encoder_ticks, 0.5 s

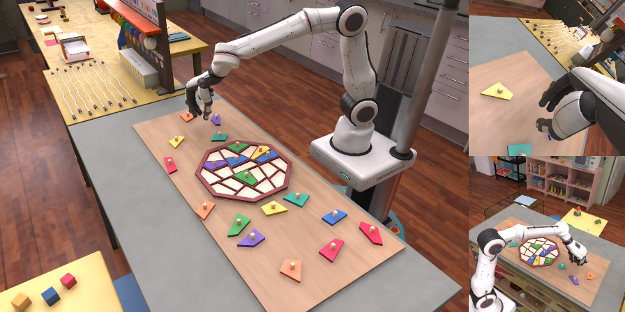R joints 23 11 98 -52 61 52, 584 -312 93, -1 1 -100, 29 -96 -2, 25, tips 21 43 177, 34 89 178, 9 89 178, -14 57 93, -30 55 85. Torso joints 376. Base. Camera 1097 796 797, -41 -69 -60, -85 52 -1
2304,2175,3165,1456,2741,2640,25,21,43,177,34,89,178,9,89,178,-14,57,93,-30,55,85,376,0,0,2048

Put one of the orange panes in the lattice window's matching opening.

2413,2294,3043,1473,2709,2607,25,21,43,177,34,90,178,9,90,178,-14,57,93,-30,55,85,376,0,0,2048
